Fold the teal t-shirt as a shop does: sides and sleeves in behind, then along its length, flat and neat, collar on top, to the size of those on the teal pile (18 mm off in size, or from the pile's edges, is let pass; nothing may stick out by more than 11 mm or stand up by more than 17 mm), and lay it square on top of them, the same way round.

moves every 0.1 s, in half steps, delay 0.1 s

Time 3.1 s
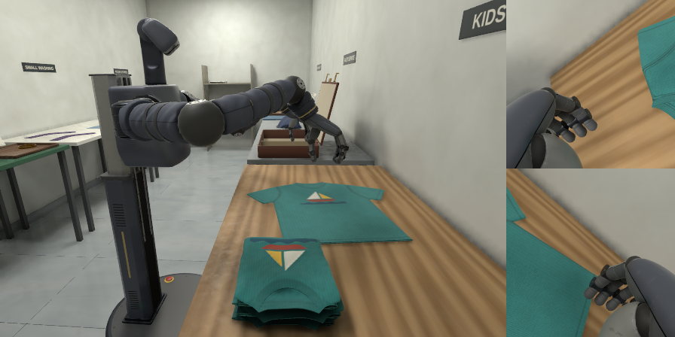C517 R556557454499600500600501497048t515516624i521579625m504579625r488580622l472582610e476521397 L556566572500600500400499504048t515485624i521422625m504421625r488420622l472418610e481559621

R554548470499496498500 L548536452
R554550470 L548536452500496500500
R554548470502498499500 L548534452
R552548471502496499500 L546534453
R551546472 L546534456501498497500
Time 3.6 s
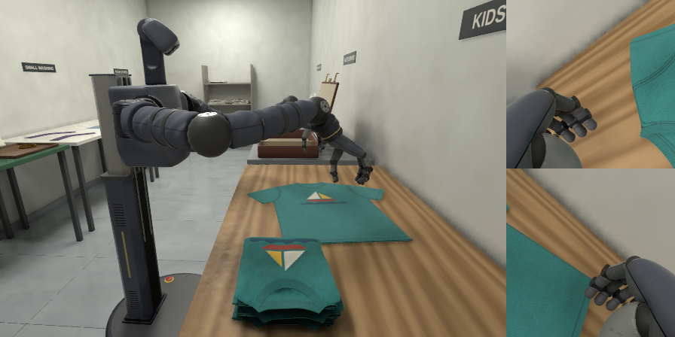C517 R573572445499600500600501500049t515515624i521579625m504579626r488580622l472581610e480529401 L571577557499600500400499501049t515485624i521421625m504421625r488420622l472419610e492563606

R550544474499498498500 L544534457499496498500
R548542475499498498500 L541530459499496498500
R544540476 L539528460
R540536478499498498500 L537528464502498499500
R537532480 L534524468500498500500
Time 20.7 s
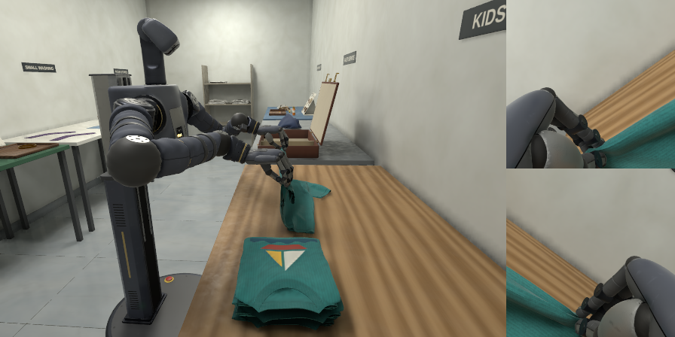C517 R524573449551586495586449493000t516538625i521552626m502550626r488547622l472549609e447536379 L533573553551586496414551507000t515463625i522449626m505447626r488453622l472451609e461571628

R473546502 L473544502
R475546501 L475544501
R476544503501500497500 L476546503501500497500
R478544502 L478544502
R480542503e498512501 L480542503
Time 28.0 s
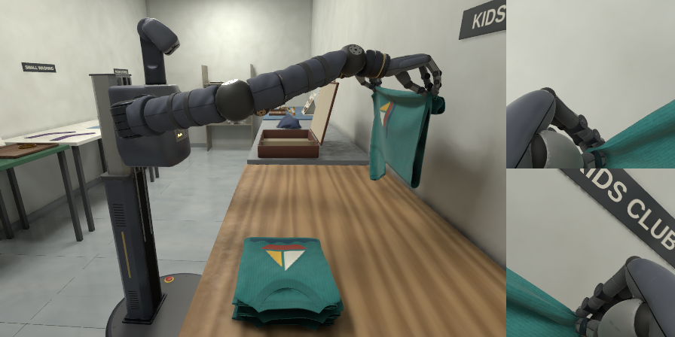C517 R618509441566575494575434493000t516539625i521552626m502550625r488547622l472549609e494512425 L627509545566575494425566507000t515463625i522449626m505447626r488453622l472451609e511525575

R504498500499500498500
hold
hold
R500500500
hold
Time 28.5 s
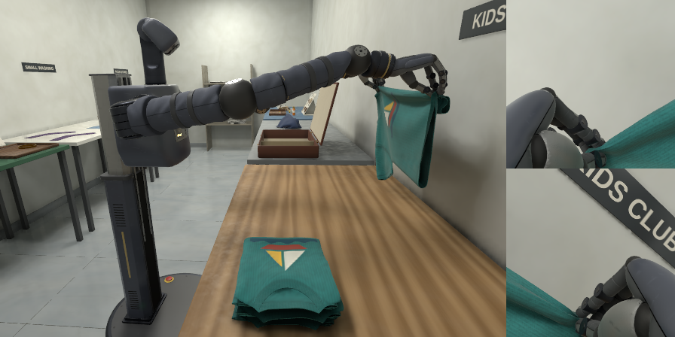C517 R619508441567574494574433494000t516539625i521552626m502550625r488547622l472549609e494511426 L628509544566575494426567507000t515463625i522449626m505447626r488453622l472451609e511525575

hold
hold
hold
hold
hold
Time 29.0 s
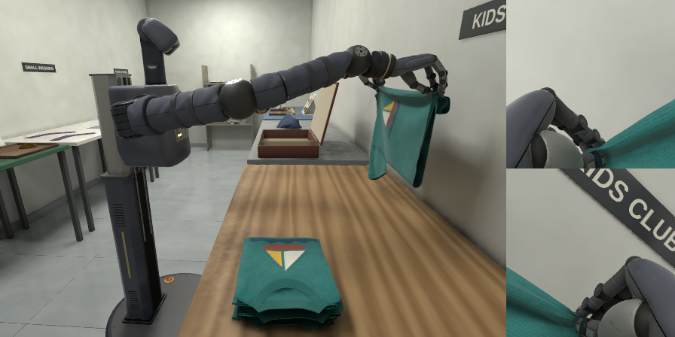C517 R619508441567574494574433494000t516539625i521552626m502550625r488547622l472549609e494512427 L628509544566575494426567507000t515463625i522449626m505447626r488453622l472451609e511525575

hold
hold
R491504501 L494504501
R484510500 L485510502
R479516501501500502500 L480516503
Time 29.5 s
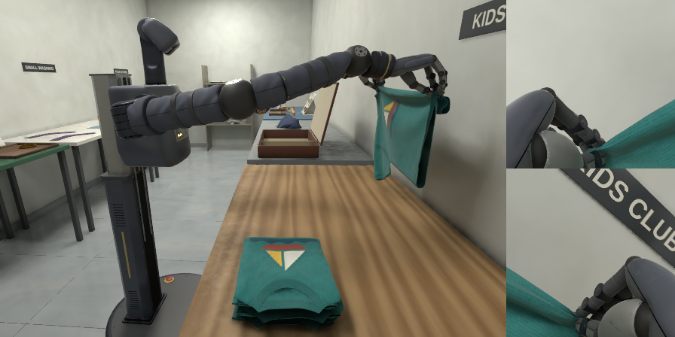C517 R619509441567574494574433494000t516539625i521552626m502550625r488547622l472549609e494512426 L628509544566575494426567507000t515463625i522449626m505447626r488453622l472451609e511526575

R478516502 L478516502501500502500
R475516501499500503500 L476518503
R475518501e483504468 L474518504499500503500
R473520502501500502500 L473522502499500503500
R473520502502500503500 L472522503499500503500
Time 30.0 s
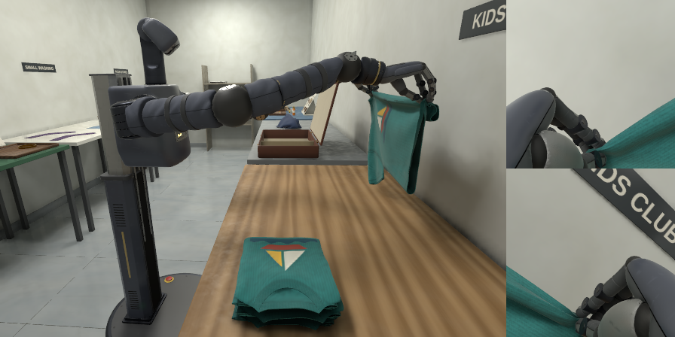C517 R612514442565575494575434494000t516539625i521552626m502550625r488547622l472549609e489515415 L621514545565576494425565507000t515463625i522449626m505447626r488453622l472451609e509535582

R471524502 L471522502
R469524503499500503500 L471524502499500503500e491524527
R469526503499500503500 L469526503500500504500
R469526503 L467526504
R466530502500500504500 L467530504502500503500
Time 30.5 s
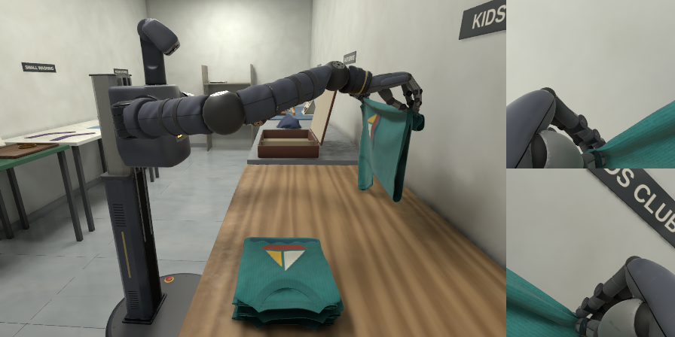C517 R605520442564577494576436493000t516539625i521552626m502550625r488547622l472549609e486518409 L614520546564577494423564506000t515463625i522449626m505447626r488453622l472451609e507541588

R466530502 L467530504
R466532502 L464532503499500503500
R464532503500500504500 L464534503499500503500
R463532504 L464534503500500504500
R463534504e477508474 L463534504500500504500
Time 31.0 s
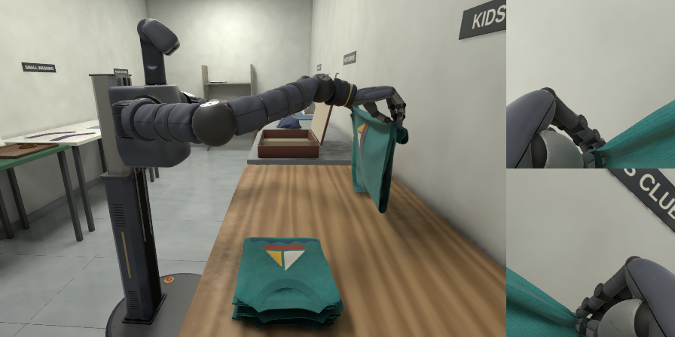C517 R595529443561579494578438493000t516539625i521552626m502550625r488547622l472549609e480524401 L604530546562579495422562507000t515463625i522449626m505447626r488453622l472451609e502551595

R462536502499498503500e477508474 L463534504
R462534502500500504500 L463536504499500503500
R460536503 L460536503500500504500
R460538503502500503500 L458538504
R460538503 L460536503
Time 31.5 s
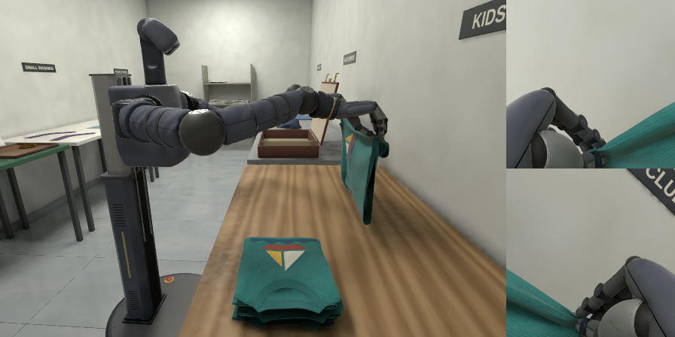C517 R585538444560580494580440493000t516539625i521552626m502550625r488547622l472549609e476526396 L594539547559580495420560507000t515463625i522449626m505447626r488453622l472451609e497558600

R460538503499500503500 L460538503500500504500
R458540504500500504500 L458540504
R458540504 L458540504500502504500
R457540503499500503500 L458540504e472518527
R459540502499500503500 L459540502500500504500e472516527
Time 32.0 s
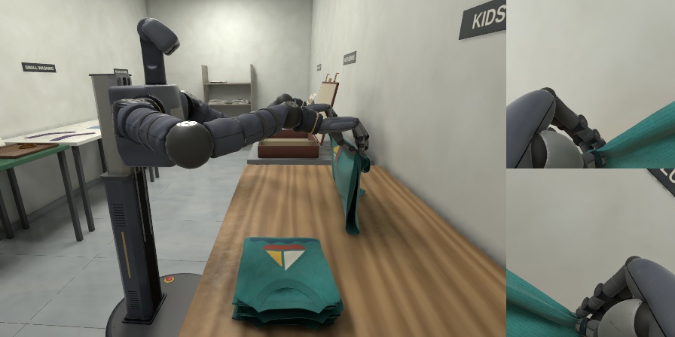C517 R574549445558582495581442493000t516539625i521552626m502550625r488547622l472549609e470532391 L583549548557582495419558507000t515463625i522449626m505447626r488453622l472451609e490565606

R460540503500500504500 L460542503
R460542503500500504500 L460542503
R460542503500500504500e481508488 L458542504500500504500
R458544504500500504500 L460542503
R460542503 L461542505500500504500
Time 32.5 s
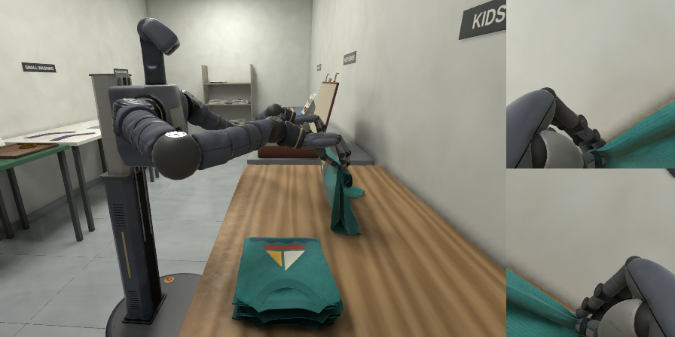C517 R562561446555584495583445493000t516539625i521552626m502550625r488547622l472549609e463536387 L571561549555584495417555507000t515463625i522449626m505447626r488453622l472451609e480571613

R460544503500498504500 L460544503
R462544502 L460542503502500503500
R462542502500500504500 L460542503500500504500
R460542503 L463542504500500504500
R460540503499500503500 L463542504
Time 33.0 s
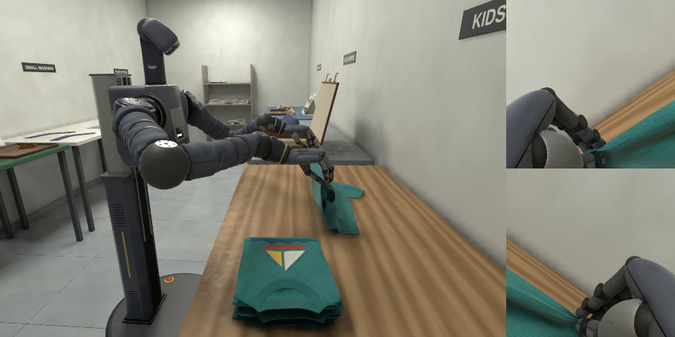C517 R553572447552585496585447493000t516539625i521552626m502550625r488547622l472549609e458540385 L561572550552585495415553507000t515463625i522449626m505447626r488453622l472451609e473575616

R460540503499500503500 L460540503501500502500
R462540502499500503500e484508493 L460540503499500503500
R462540502 L462538502
R463538504501500502500 L463538504501500502500e468502517
R461538505 L460536503501500502500
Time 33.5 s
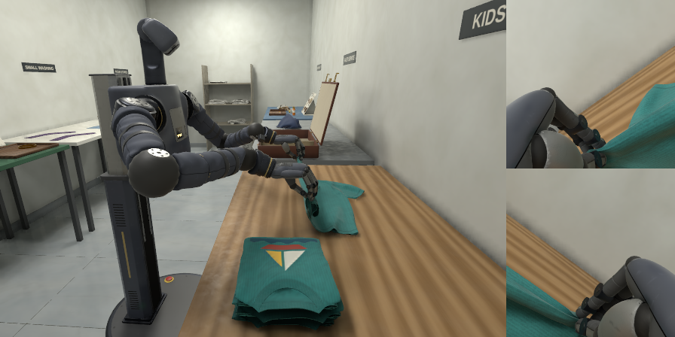C517 R541584448551586495586449493000t516539625i521552626m502550625r488547622l472549609e452544382 L550584551551586495414551507000t515463625i522449626m505447626r488453622l472451609e462579621

R460534503499500503500 L460536503
R462534502 L460534503
R462534502 L463534504501500502500
R462534502 L463534504
R462532502 L463534504
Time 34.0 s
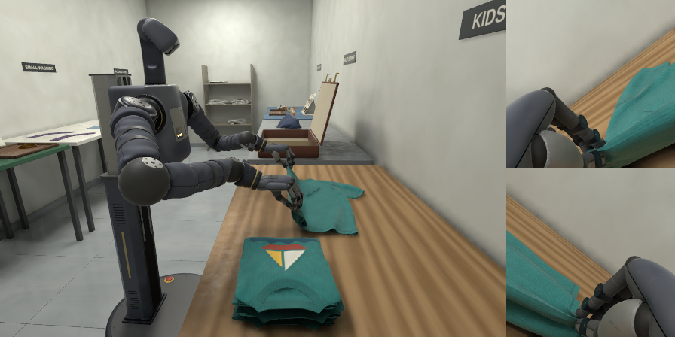C517 R531593448550587495586450493000t516539625i521552626m502550625r488547622l472549609e448548381 L539593552550587496414550507000t515463625i522449626m505447626r488453622l472451609e452580625

R463530504 L462530502
R463528504 L462528502
R462524502e490504499 L463524504
R463520501 L464520503
R464514503 L464514503
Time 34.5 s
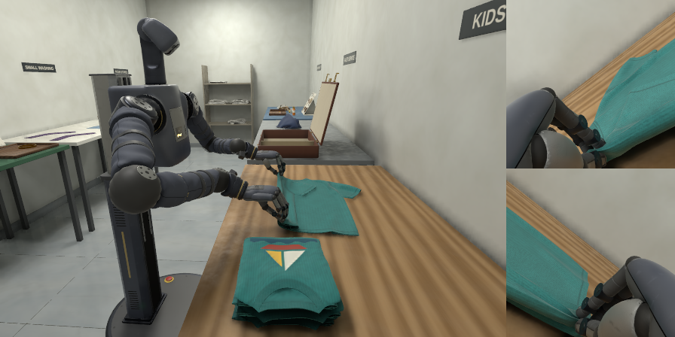C517 R520601449550587495586450493000t516539625i521552626m502550625r488547622l472549609e444550381 L529601553550587496414550508000t515463625i522449626m505447626r488453622l472451609e443581627

R464514503 L464512503
R466510502 L465510505e478488513
R467510504 L467510504e481488514
R469508503 L469508503
R469506503 L471506502
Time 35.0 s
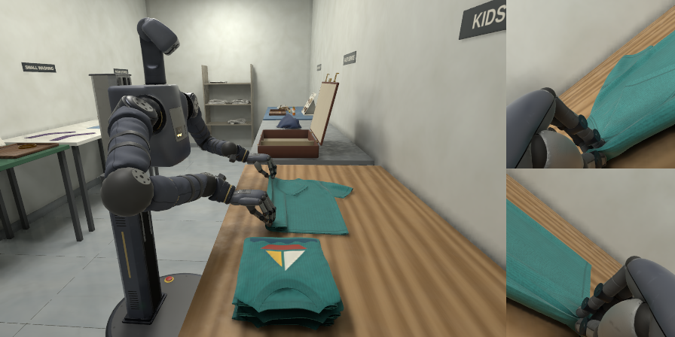C517 R512603450550587495586450493000t516539625i521552626m502550625r488547622l472549609e441552380 L521604554550587496414550508000t515463625i522449626m505447626r488453622l472451609e438579630

R472504503 L472504503
R476504503 L475502501
R485502502 L485502502
hold
L500500500
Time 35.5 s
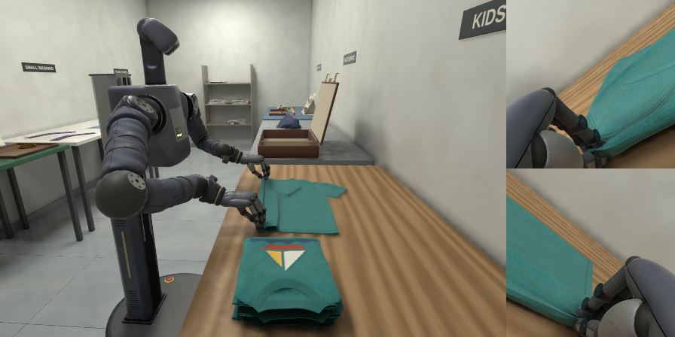C517 R505605451550587496586450493000t516539625i521552626m502550625r488547622l472549609e438553380 L514605554550587496414550508000t515463625i522449626m505447626r488453622l472451609e433577631

hold
L500500500
L500502500
R500502500e501492502 Le497488499
Re502486503 Le495480499
Re503482505 Le491476496
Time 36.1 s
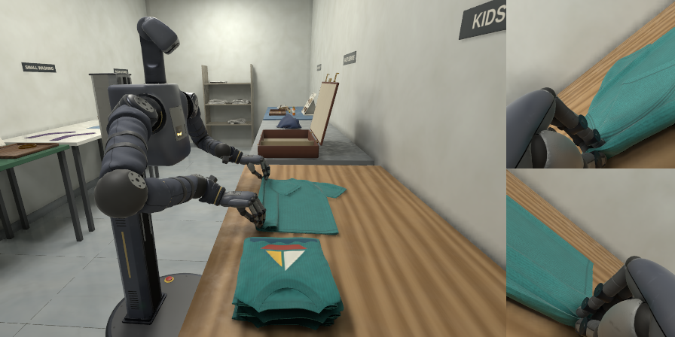C517 R506605451550587495586450493000t516539625i521552626m502550625r488547622l472549609e438552380 L514605554550587496414550508000t515463625i522449626m505447626r488453622l472451609e433577631

Re503482505 Le488476496
Re504480507 Le487472494
Re502478508 Le489470493
Re502478508 Le489470493
Re504478507 Le490470492
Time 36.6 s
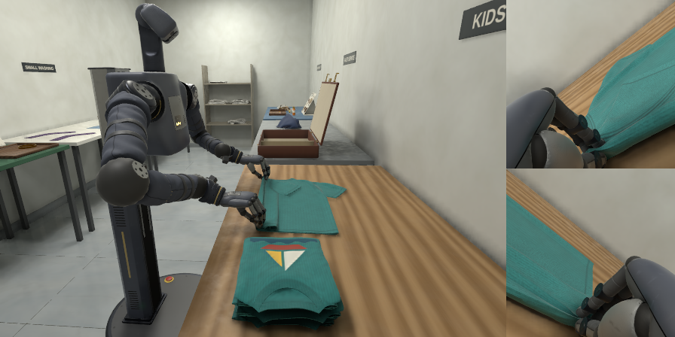C517 R505605451550587496586450493000t516539625i521552626m502550625r488547622l472549609e439546382 L514605554550587496414550508000t515463625i522449626m505447626r488453622l472451609e430568629

Re504480507 Le491474494
R499500498e504482507 Le491476494
Re501486506 L500498500e494482494
R500498500 Le496486498
hold
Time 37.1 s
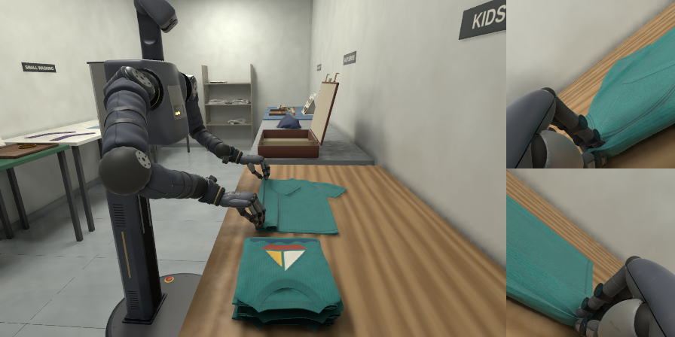C517 R505605451550587495586450493000t516539625i521552626m502550625r488547622l472549609e440542384 L514605554550587496414550508000t515463625i522449626m505447626r488453622l472451609e428563627

hold
hold
R499496498502500499500t504532484i498481491m502493496r500503500l499503501 L498498501t504467483i497519491m499508495r500497500l500497501
R496496498t501512494i499498498m501506499r499511501l498510502 L497496499t502487494i499500499m499496498r499487501l498489502
R497496499t500489500i500514500m501519500r499519500l499521501 Lt500510499i499485500m499482500r498475502l499479501
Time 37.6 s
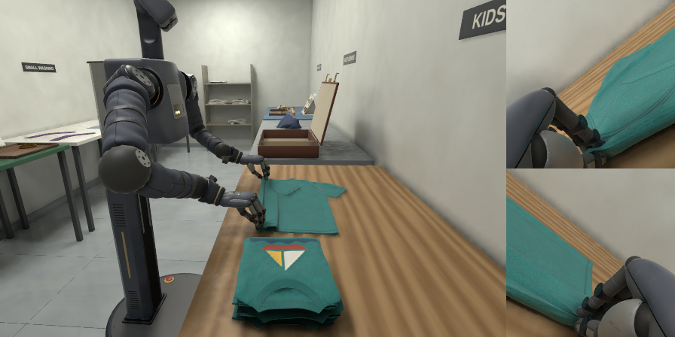C517 R505605451550587496586450493000t516539624i521553626m503551626r488549622l472551609e440541384 L514605554550587496414550508000t515462625i522449626m504447626r488452622l472449609e428562627

Rt499481500i500519499m501516500r500519500l501522500 L499496498497500499500t500519500i499481500m500486499r500482500l501478500
R500496500t499477501i500520498m501516500r501512499l502514499 Lt500522501i499481499m500485500l502485499
Rt499488500i500511499r501509499l502507499 L500498500500500500500t500511501i500489499m500493500r501494498
R499496498t500496500i500503500 L498498501i500496499
Rt500501500m500501500 L498496501t500499500
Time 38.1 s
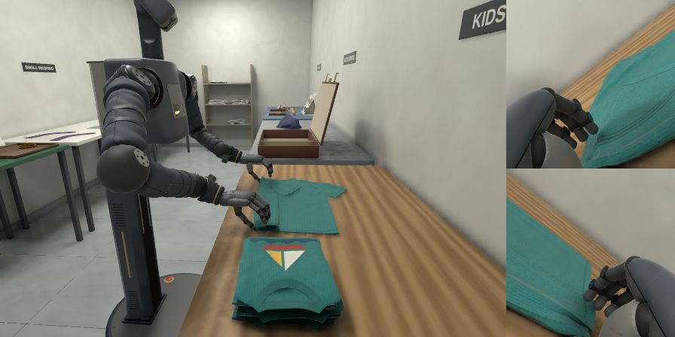C517 R505604450550587496586450493040t515520624i521575625m504573625r488573621l473575609e439541383 L514604554550587495414550507039t515481624i521426625m504427625r487428622l472425610e428562627

R498498501l500501500 L498496501i500501500
R497498502i500499500 L497498499
R494498501 L496498500
R493496500 L493496500
R489496502 L489496502
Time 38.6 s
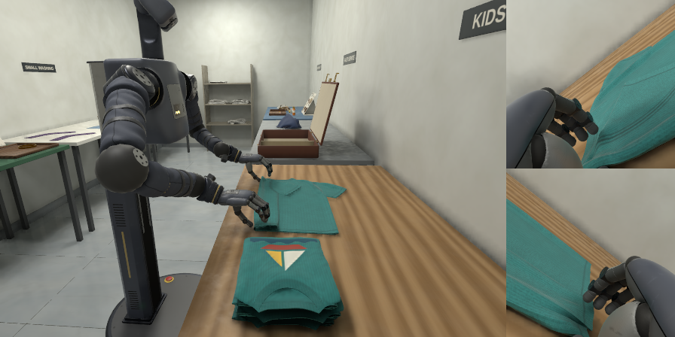C517 R504603450550587496586450493038t515521624i521573625m504573625r488574621l473576609e438540383 L513603554550587495414550507037t515479624i521427625m504427625r487427621l472425610e427562628

R487498501 L487496501
R482498501499500503500 L483498503501500502500
R479496501 L479498504500500504500
R478496502500500504500 L478496502500500504500
R478496502500500504500 L478496502500500504500
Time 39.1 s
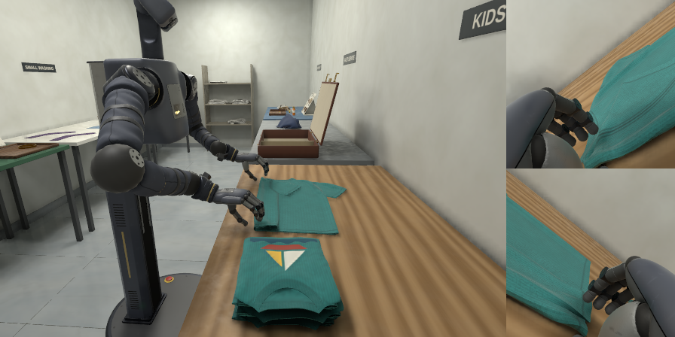C517 R500602451549587496587451493038t515521624i521573625m504573625r488574621l473576609e437540383 L508603555548588496413548507037t515479624i521427625m504427625r487427621l472425610e425560629

R479496501500500504500 L479496501500500504500
R482494501501500506500 L484494500500500504500
R489490502501500506500 L489490502501500506500
R494484501501500506500 L491484501501500509500
R496478500501500509500 L496478500501500509500
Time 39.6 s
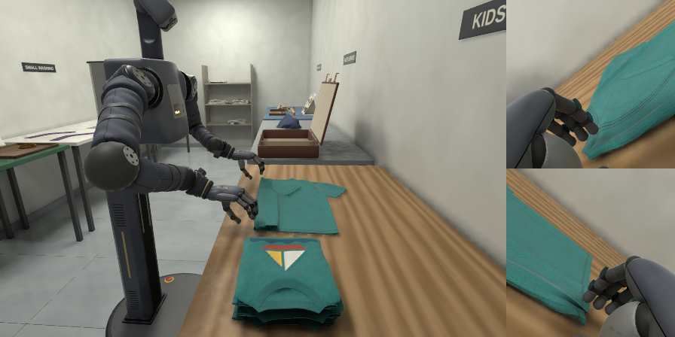C517 R495601451544590497589456492038t515521624i521573625m504573625r488574621l473576609e435539381 L504601555544590496411544508037t515479624i521427625m504427625r487427621l472425610e424558631

R496472500500500512500 L496474500500500512500
R497468499501500513500e505474492 L498468501501500513500
R500468500500500512500e509474492 L500468500500500512500
R500480500500500507500e504486495 L500478500500500507500
hold
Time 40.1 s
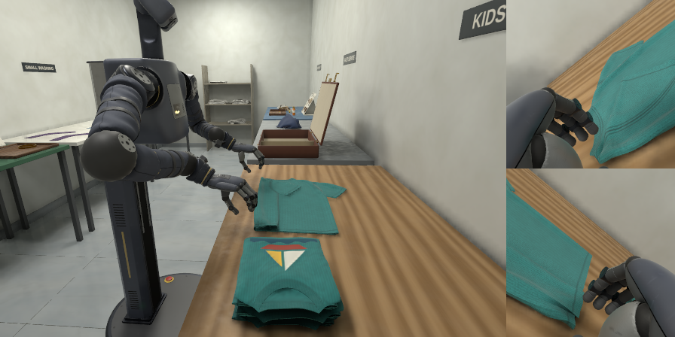C517 R494593451535594497593465492038t515521624i521573625m504573625r488574621l473576609e435533379 L503593555535594496407535508037t515479624i521427625m504427625r487427621l472425610e429556633

hold
R500498500
R503498501t500503500i500496500m500496500r500496500l500497500 L503500498t500496500i500503500m500504500r500504500l500503500
R511496498501500502500t500504500l500496500 L515494493501504502500i500504500m500505500r500505500l500504500
R521494496500500504500i500496500m500495500r500496500l500496500 L527486491502506503500t500496500i500504500m500505500
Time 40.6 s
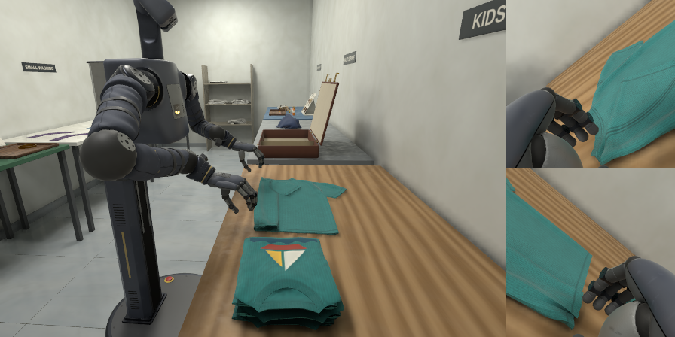C517 R495593451534594497594466492032t515523624i521570625m504570625r488571621l473573609e436532379 L504593555534594496406534509032t515477624i521430625m504430625r487430621l472427610e430556633

R530490496501500506500t500500501i500499500m499500500r500497500l500497500 L538482486501506506500i500501500m500501500r500502500l500503500
R534490498501500506500t501508498i500496499m500498499 L546482484501506509500t501486497i500506499m500503499e553508487
R537490496500500507500t500502500i500498500m500499500 L551480481502508508500t500497500i500501500m500501500e561506484
R540490497501500509500t501508498i500496499m500497499 L556478480502510508500t501487497i500507499m500505499e561508482
R545490494501500509500t501517495i500491498m500495499 L559478478501510509500t499506502i500498501m500499501e563510476
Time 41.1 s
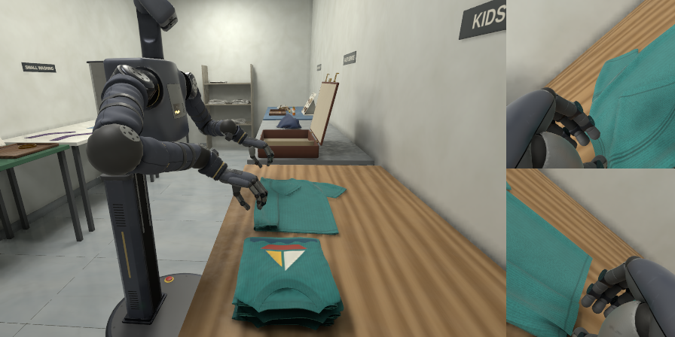C517 R502591450528596498596472492024t515528624i521567625m504568625r488568621l473570609e439530379 L515588551528596496405528515020t516468623i521434625m504433625r487432621l472430610e441558630

R547490493501500509500t500502500i500499500m500500501 L564480478501510509500e565506472
R550492493501500509500t499492502i500504501 L567482476502510511500
R552494494501500509500 L569486475502510511500
R555494495501500509500i500503501m500501500 L571488474502512511500t500501500
R555494495502500511500 L572492473502512511500
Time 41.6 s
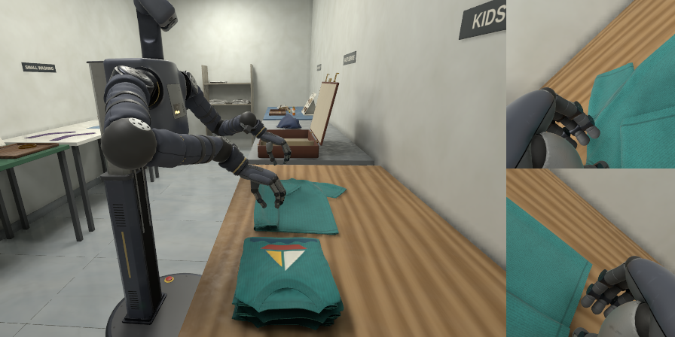C517 R517589449519598499598481492025t515527624i521567625m504567626r488568621l473570609e447527381 L534584543516599496405517526026t515473625i521433626m504433626r487432621l472430610e462560620

R557496494502500511500e535488511 L575496473502514508500
R559500492501500509500 L575500473502514508500
R559502492501500509500 L575504473502516508500
R557502494501500509500 L575506473503516505500
R557504494501500509500 L575508473503516505500
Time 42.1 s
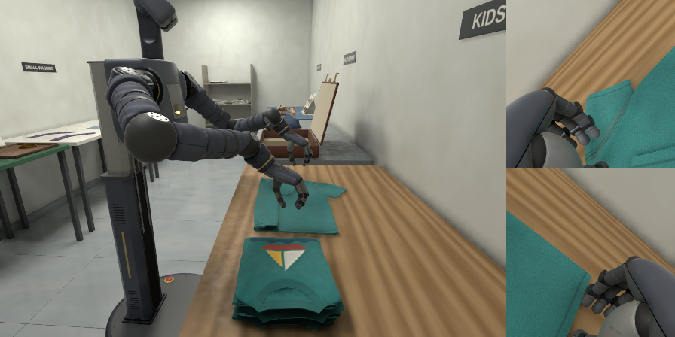C517 R532589447510600500599490492026t515526624i521567625m504567625r488568621l473570609e456526385 L554584536508600497408508539026t515474625i521433626m504433626r487432621l472430610e478557608

R557506494500500507500 L572512473503516505500
R557510494500500507500 L571514474503514505500
R554512493501500506500e535496523 L569518475503514505500
R552512494501500506500 L565518477503514505500
R550514493500500507500 L562520479503514505500
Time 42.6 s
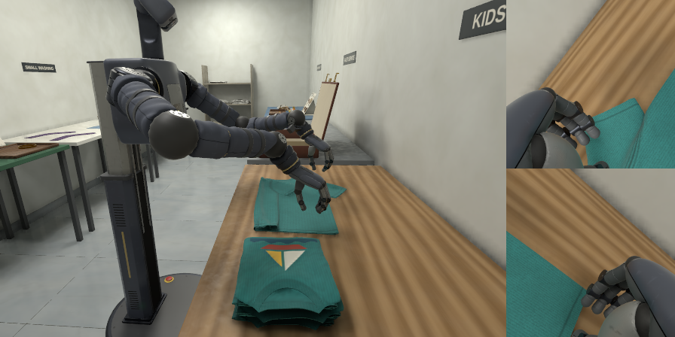C517 R546591445503600500600497492026t515526624i521567625m504567625r488568621l473570609e463526389 L571588530502600499414502551026t515474625i521433626m504433626r487432621l472430610e489554597

R546514495500500507500 L559522478503512505500
R544514495500500504500 L556524480502510503500
R539514495500500504500 L551524483502510503500
R536514494500500504500 L547522485502510503500
R533510496500500504500 L541520487502508503500
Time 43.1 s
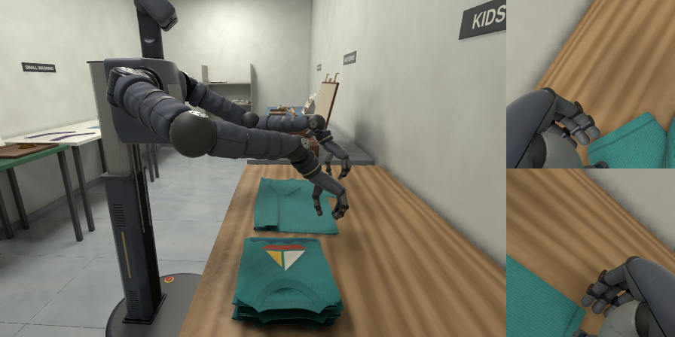C517 R557595444497600501600503492026t515526624i521567625m504567625r488568621l473570609e471527396 L585594524497600502420497560026t515474625i521433626m504433626r487432621l472430610e499547581

R527510498 L533518489503506501500
R515506498 L517510494502504499500
R503502501
hold
hold
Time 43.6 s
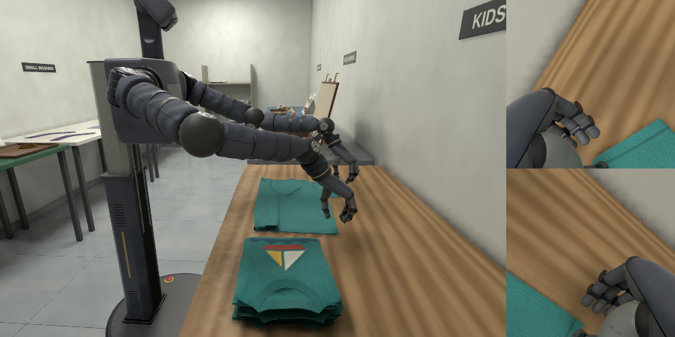C517 R562597443495600501600505492026t515526624i521567625m504567625r488568621l473570609e475528400 L591597522496600503423495563026t515474625i521433626m504433626r487432621l472430610e503541569

hold
hold
R502508499 L502508499
R502516499 L502516499
R503522501 L502522499
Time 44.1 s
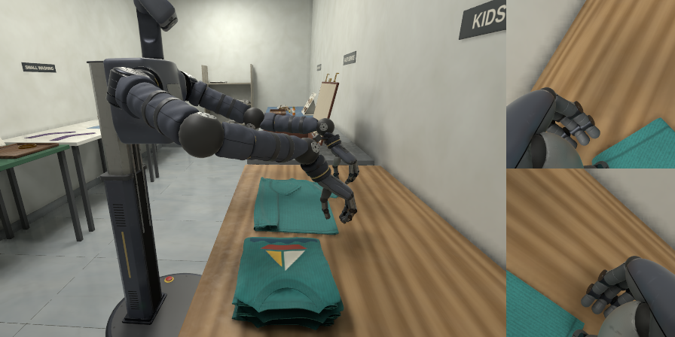C517 R562598443495600501600505492026t515526624i521567625m504567625r488568621l473570609e475528400 L591598522496600503423495563026t515474625i521433626m504433626r487432621l472430610e503541568

R503524501 L502524499
R503526501e504506507 L500526500
R500524500 L499524498
R500520500 L500522500
R500518500 L500518500
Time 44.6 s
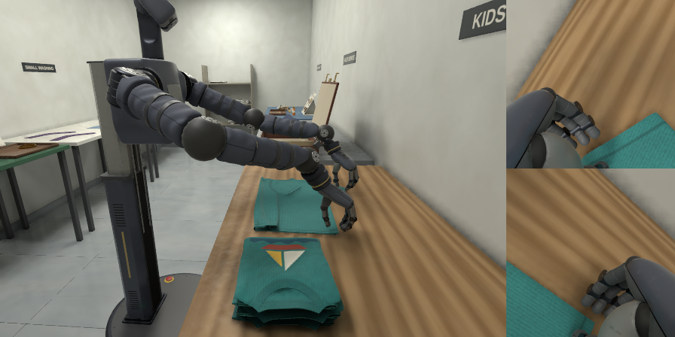C517 R563605443495600501600505492026t515526624i521567625m504567625r488568621l473570609e476531402 L591605522496600503423495563026t515474625i521433626m504433626r487432621l472430610e503542565

R500514500 L500514500
R500510500 L502510499
R500508500 L500508500
L500506500
R498504501
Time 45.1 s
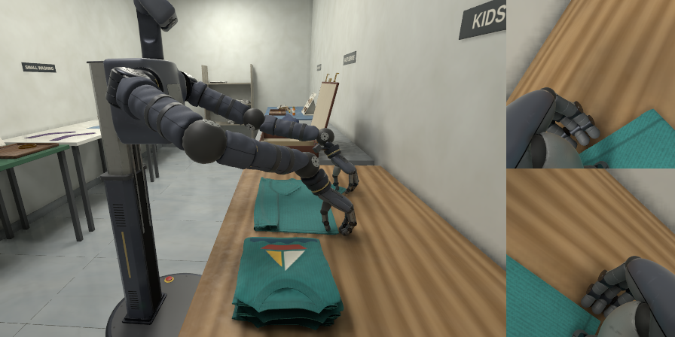C517 R563607443496600501600504492026t515526624i521567625m504567625r488568621l473570609e476532403 L592607522496600503423495563026t515474625i521433625m504433626r487432621l472430610e503541563

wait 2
Rt500502500i500498500m500497500r500498500l500497500 Lt500496500i500503500m500503500r500502500l500503500
Rt500504500i500495500m500495500r500496500l500495500 Lt500494500i500505500m500506500r500505500l500505500
Rt500504500m500495500r500496500l500495500 Lt500494500i500505500l500506500
Rt500504500i500495500m500495500r500496500l500495500 L498504501501500502500t500494500i500506500m500506500r500505500l500506500
Rt500503500i500495500m500495500r500496500l500494500 Lt500494500i500506500m500506500r500505500l500506500
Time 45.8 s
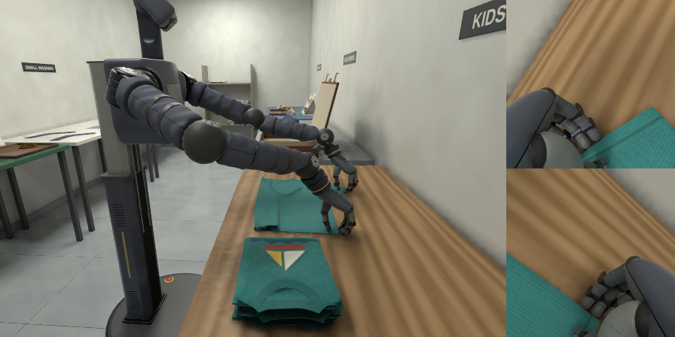C517 R563607443496600501600504492018t515530624i521563625m504562625r488564621l472565610e476532403 L592607522496600503423496563016t515468625i521437626m504438626r487436621l472436610e503541562

Rt500503500i500494500m500495500r500496500l500494500 Lt500494500i500506500m500506500r500505500l500506500
Rt500504500i500494500m500495500r500496500l500494500 Lt500494500i500506500m500506500r500505500l501506500
Rt500504500i500494500m500495500r500496500l500494500 Lt500494499i500506499m500506499r500505500l501507499
Rt500504500i500494500m500495500r500496500l500494500 Lt500493499i500507499m500506499r500505500l500506499
Rt500505500i500493499m500494499r500496500l500494500 Lt501492499i500506499m500506499r500505500l500506500
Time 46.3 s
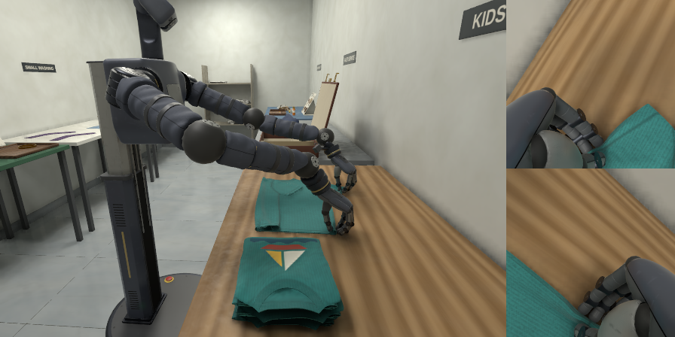C517 R563607443496600501600504492006t515534624i521555626m504555626r488558621l472556610e476532403 L591607522496600503423495563000t514462625i521446626m504447626r487444622l473446609e503541562

Rt500505500i500493499m500494500r500496500l500494500 Lt500495500m500506500r500505500l500504500
Rt500505500i500494499m500495500r500496500 Lt500498499i500507499r500505500
Rt500506500m500495500r500496500 Lt501485495i499508498m500504498r500505500
Rt501513496i499493498m501495498r500494500 Lt503470488i499515494m501508495
Rt503528488i498485493m501491495 Lt505458478i498521489m501511493
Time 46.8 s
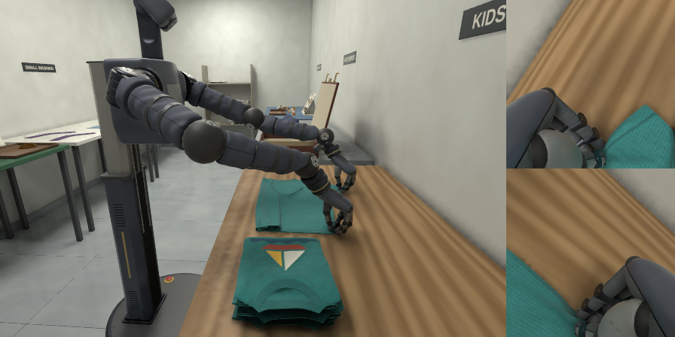C517 R563607443496600501600504492000t515536626i521550626m503549627r488551621l472549610e476532403 L591607522496600503423495563000t515461626i521448626m504451626r487452622l472451609e503541562

Rt505541479i497478489m502487493 L501504502t505458477i497522489
Rt505540478i496477488 Lt505459478
Ri495477489
hold
Rt504537479
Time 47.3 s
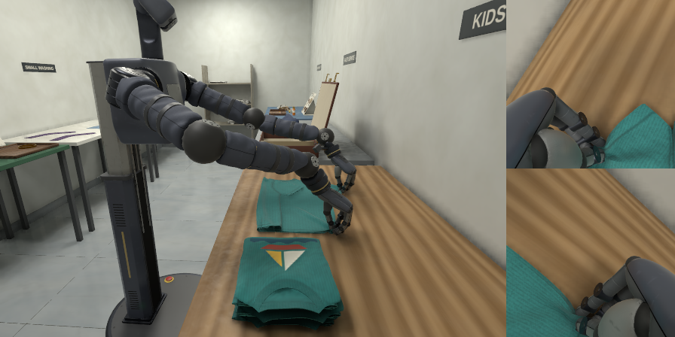C517 R562607443496600501600505492000t516540624i522552626m502546625r488547621l472549610e476532403 L591607522496600503423495563000t516459625i522447626m506449626r487453622l472451609e503541562

Rt504538479i496475488
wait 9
R499502498 L500498500499500498500
R499498498499500498500 L497492499499498498500
R497494499500500496500 L496486500498496497500i497524489
R496490500500500496500 L494480501495496496500
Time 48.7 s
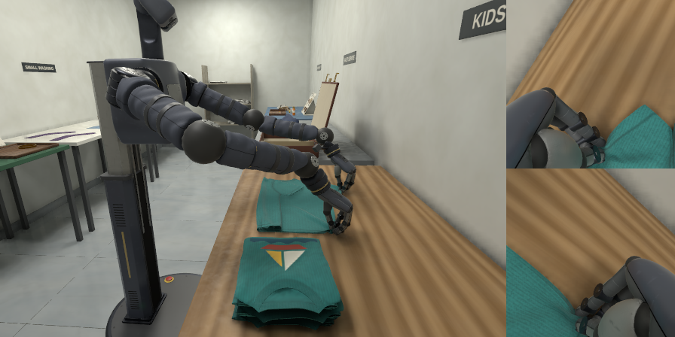C517 R562607443497600500600503492000t516540625i522551626m503545625r488547621l472549610e475532402 L591606522497600502422497562000t516459625i522447626m506449626r487453622l472451609e502543566

R496486500500502496500 L492476502495498496500
R496486500499502494500 L492474502497498495500
R496488500500500493500 L494476501497496495500
R496490500 L494480501496496498500e495504526
R497490499500500496500 L494482501496498498500e497500523
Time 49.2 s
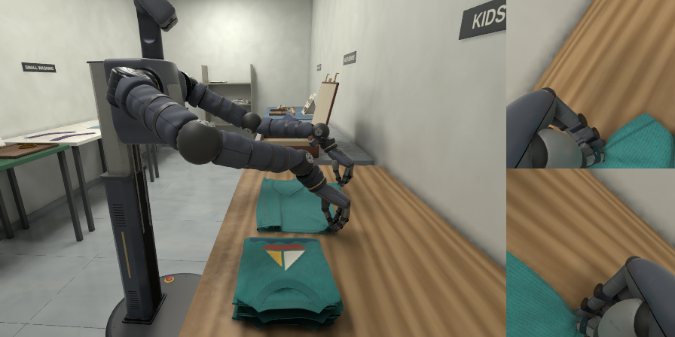C517 R561604443502600500600498491000t516540624i522551626m503545625r488547621l472549610e474532400 L590600522501600499420502560000t515459625i521447627m506449626r487453622l472451609e500547573

R500492500500500496500 L497484502498498497500
R498496501 L497492499
hold
hold
Rt504538479
hold
